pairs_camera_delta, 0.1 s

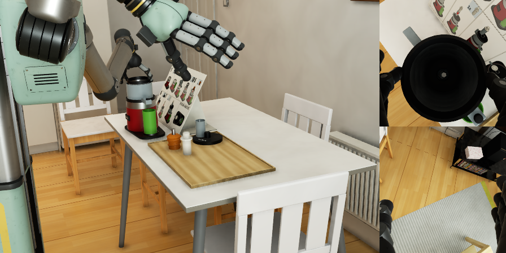R 29 -116 883, 69 64 32, 54 -17 -82, 126, tips 0 -75 145, 23 74 147, 0 74 147, -23 74 147. L -239 -222 2214, 20 68 71, 95 6 -32, 102, tips 0 63 145, 23 -79 145, 0 -57 147, -23 -78 145. Base. Camera 680, -5 -95 -30

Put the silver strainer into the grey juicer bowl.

R: position x=+0 y=+0 z=+0 rotation rx=+0.0 ry=+0.0 rz=+0.0 | L: position x=+1 y=+5 z=+1 grip=-15 thumb thumb_x=+0 thumb_y=-18 thumb_z=+1 index index_x=+0 index_y=+0 index_z=+0 middle middle_x=+0 middle_y=+27 middle_z=-1 ring ring_x=+0 ring_y=+0 ring_z=+0 | base forward=+0 left=+0 turn_left=+0.0
